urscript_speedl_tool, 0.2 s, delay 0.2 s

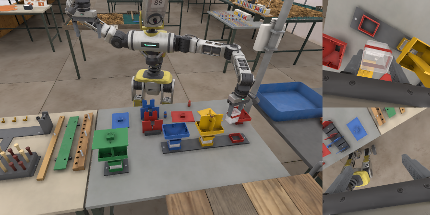R -379 334 1047, 0 100 0, -99 0 12, 110. L 418 658 813, -1 100 0, -91 -1 -40, 55. Base. Camera 1651, 2 61 79, 100 -3 0

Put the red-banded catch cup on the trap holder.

speedl(in_tool([0.000, 0.000, 0.000, 0.00, 0.00, 0.00]), a=5) # right
rq_move(0) # right
speedl(in_tool([0.060, -0.075, 0.167, 0.00, 0.01, 0.38]), a=5) # left
rq_move(131) # left
set_base([0.000, 0.000, 0.00])
